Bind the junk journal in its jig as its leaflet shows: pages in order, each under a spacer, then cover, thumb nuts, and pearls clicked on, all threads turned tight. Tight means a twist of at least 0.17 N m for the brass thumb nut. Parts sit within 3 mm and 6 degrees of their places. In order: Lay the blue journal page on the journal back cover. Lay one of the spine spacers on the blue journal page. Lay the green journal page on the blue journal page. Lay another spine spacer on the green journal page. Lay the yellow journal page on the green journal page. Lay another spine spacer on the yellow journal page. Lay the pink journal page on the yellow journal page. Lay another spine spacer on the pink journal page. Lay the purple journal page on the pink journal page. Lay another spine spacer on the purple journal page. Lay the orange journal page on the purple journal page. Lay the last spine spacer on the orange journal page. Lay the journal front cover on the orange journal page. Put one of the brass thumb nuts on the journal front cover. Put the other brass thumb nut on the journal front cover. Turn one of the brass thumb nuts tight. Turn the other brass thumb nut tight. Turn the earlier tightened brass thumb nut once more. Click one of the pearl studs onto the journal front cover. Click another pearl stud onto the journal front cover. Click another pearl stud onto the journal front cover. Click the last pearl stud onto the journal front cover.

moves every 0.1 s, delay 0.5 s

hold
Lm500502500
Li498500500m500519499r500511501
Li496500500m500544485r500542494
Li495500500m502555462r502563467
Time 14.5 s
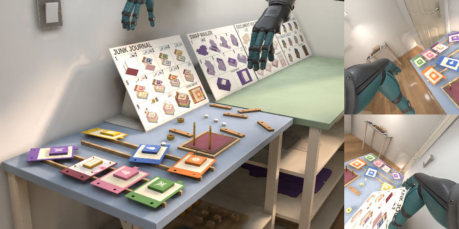C518 R478544617501600500442500418096t515488623i521606624m504606625r487607622e543499711 L559553512500600500558500582096t515512623i521394624m504394625r487393622e664508551

Lm502541456r503551448
Li498500500m502518469r503524456
hold
Lm500501494r500501493
Lm500500495r500499495
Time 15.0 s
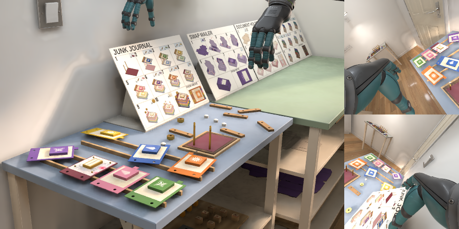C518 R478544617501600500442500419096t515488623i521606624m504606625r487607622e543499711 L559553512500600500558500582086t515512623i518395624m504428617r487423620e664508551

Rm500498500
Ri498500500m500481499r500489501
Ri496500500m500456485r500458494
Ri495500500m502445462r502437467
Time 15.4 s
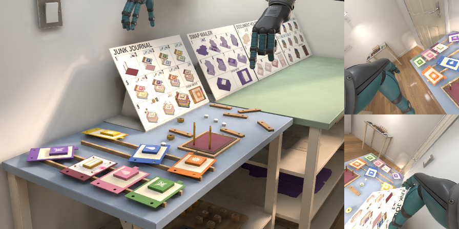C518 R478544617501600500442500419096t515488623i521606624m504606625r487607622e543499711 L559553512500600500558500582072t515512623i516395624m506457579r490461570e664508551

Rm502459456r503449447
Ri498500500m502482469r502478457
Rr501496479
Rm500499494r500499493
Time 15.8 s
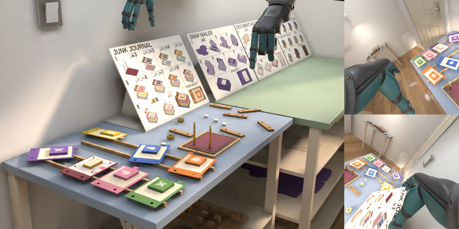C518 R478544617501600500442500419096t515488623i520606624m504594625r487600622e543499711 L559553512500600500558500582072t515512623i516395624m506456574r490460566e664508551

Rt500501500i500499500m500500495r500500495 Lt500499500i500501500
R505502499t500512501i500489501 L505501504t500488501i500511501
R514505499t500514501i500488501 L514503509t500488501i500512501
R526509498t500513499i499485495 L525505516t500487499i500515495
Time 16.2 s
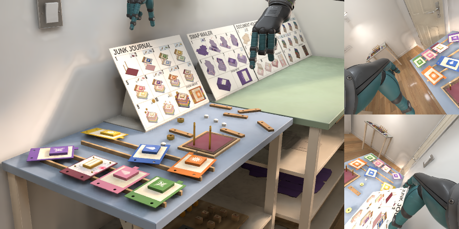C518 R478544617501600500442500419071t515488623i516604624m506544580r490540572e543499711 L559553512500600500558500582072t515512623i516395624m506457574r490460566e664508551

R534512497t500511493i500486488 L533507521t500489493i500514487
R541515495t501513485i501487483 L538508526t500487486i500512485
R546517495t500511485i501490488 L544510529t500490486i499504493
R549518495t501511489i501490494 L547510531t500494496i500502500e550503512
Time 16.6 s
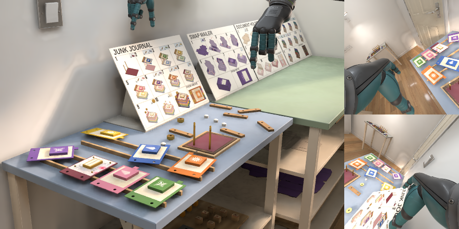C518 R479544617500600500442500419061t515495624i516598625m506544574r490540566e543499711 L560553513500600500558500582061t515505624i516402625m506457574r490460566e664508552

R550518495t500506496i500498499 L547510531t500490498i501510496m500500498r500500498
R549517494t501509497i501493498m500500499r500500498 L547509531t500497499i501503499m501500500r499500500
R549517495t500504499i500496500m501500500r501500500 L547510531t501494496i501506498m500500498r500500498
R549518495m500500501r500500501 L547510531t500505498i499494500m500500501r500500501
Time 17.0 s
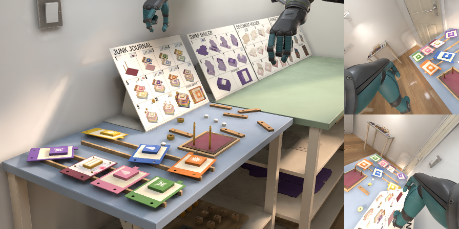C518 R493549615500600500442500419034t516512614i516579610m506544574r490540566e551501713 L574556522499600500558500582035t515488615i516420611m506457574r490460566e677512555

R549518495i500499501m500500501r500500501 L547510531r500500501
R547517494t500501500 L545509530501500500500e544481511
R545516495t501506498i501492497m500500498r500500498 L542509529e540479509
R538514496t501500500i500499500m500500499r500500499 L535507524e532481507
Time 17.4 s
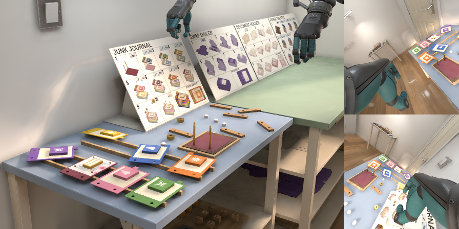C518 R513556613500600500442500419020t516522606i517571607m506544574r490540565e565505714 L593560534499600500557500582025t515481610i516425610m506457573r490460565e698512561

R529511497t501500500i500502500m500500501r500500501 L528506519e525486507
R517507498t500498501m500500501r500500501e509498502 L517504511
R508502499e501498503
Re498498502
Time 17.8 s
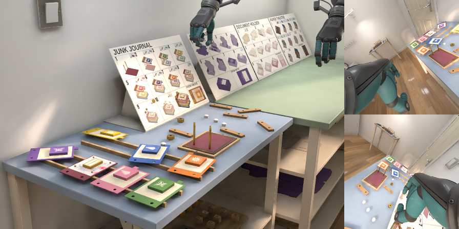C518 R533564611500600500442500419017t516524606i517569608m506544574r490540566e581506714 L612564547499600500557500582031t515485609i515421609m506457574r490460566e717507567

R500500500499500500500 L500500499
hold
hold
L500500500
